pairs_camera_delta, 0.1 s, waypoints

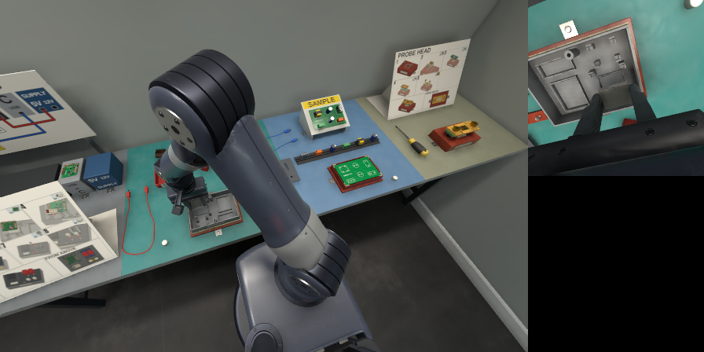R -237 96 725, 0 54 84, -95 26 -17, 39. Base. Head -17 57. Camera 732, 0 -55 -84

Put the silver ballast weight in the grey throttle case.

position x=+5 y=+16 z=+25 grip=-38 | base forward=+0 left=+0 turn_left=+0.0
